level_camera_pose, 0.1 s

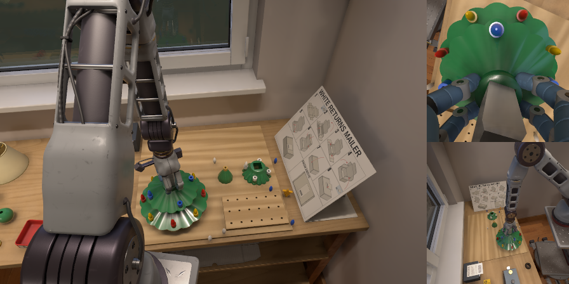R -154 753 537, 0 100 -1, -47 1 88, 38, tips 19 -27 146, 18 28 146, -18 27 146, -18 -26 146. Base. Camera 908, -1 73 69, 100 2 0
R461688384500600499453501588038t500500500i500500500m500500500r500500500 B500500500

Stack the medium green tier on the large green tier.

R461691384501600500453501588025t500502500i500496500m500496500r500504500
